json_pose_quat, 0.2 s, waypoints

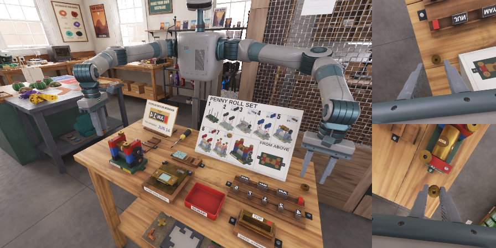R 793 -117 158, 0 0 -100, 94 34 0, 26. L 536 719 73, 0 1 -100, -8 -100 -1, 48. Base. Camera 1173 557 538, -76 -46 -46, -51 86 -1
{"right": {"position": [0.793, -0.117, 0.158], "rotation": [0.002, -0.574, -0.819, 0.001], "gripper": 0.026}, "left": {"position": [0.536, 0.719, 0.073], "rotation": [0.003, -0.999, 0.041, 0.002], "gripper": 0.048}, "base": [0.000, 0.000, 0.000]}

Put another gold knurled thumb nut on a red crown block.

{"right": {"position": [0.800, -0.086, 0.172], "rotation": [0.001, -0.411, -0.912, -0.002], "gripper": 0.000}, "left": {"position": [0.535, 0.719, 0.073]}}
